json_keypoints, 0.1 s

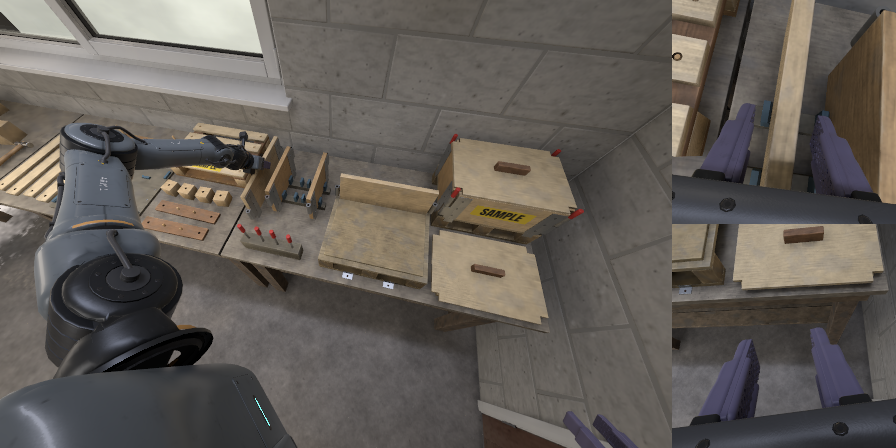R 488 -341 317, 50 50 -71, 71 -71 0, 44. L 411 793 161, 51 38 -77, 60 -80 0, 48. Base. Head 50 60. Camera 203 51 866, 32 38 -87, 77 -64 0
{"right": {"points": [428.0, -400.4, 402.4, 465.4, -318.0, 317.3, 510.9, -363.7, 317.5]}, "left": {"points": [350.1, 747.7, 253.4, 431.7, 766.1, 160.9, 391.2, 820.4, 160.8]}, "base": [0.0, 0.0, 0.000], "head": [0.871, 1.048]}

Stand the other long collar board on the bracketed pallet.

{"right": {"points": [427.8, -400.4, 402.3, 465.2, -318.0, 317.2, 510.7, -363.7, 317.3]}, "left": {"points": [355.0, 750.8, 238.0, 424.2, 785.8, 145.3, 407.7, 808.0, 145.5]}, "head": [0.870, 1.048]}
